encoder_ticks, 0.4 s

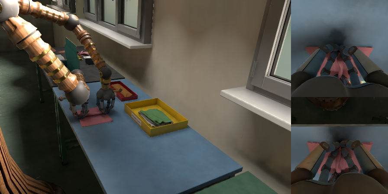R joints 17 35 -97 91 34 -87 35, 438 123 19, 1 0 -100, 71 71 0, 12, tips 0 -11 180, 16 0 180, 0 20 179, -18 1 179. L joints 25 75 -131 84 75 -48 -155, 623 122 19, 1 0 -100, 70 -71 1, 9, tips 0 9 180, 13 -1 180, 1 -20 179, -16 0 179. Torso joints 549. Base. Camera 93 -1316 808, 46 79 -40, 87 -48 6
2243,2449,943,3088,2439,1058,2443,12,0,-11,180,16,0,180,0,20,179,-18,1,179,2334,2902,553,3005,2897,1499,288,9,0,9,180,13,-1,180,1,-20,179,-16,0,179,549,0,0,2048

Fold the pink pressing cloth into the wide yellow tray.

2242,2448,943,3083,2441,1061,2441,0,0,-11,179,14,0,179,0,13,178,-16,0,179,2334,2899,552,3002,2895,1500,288,0,0,2,180,3,0,180,0,-13,179,-7,0,179,549,0,0,2048
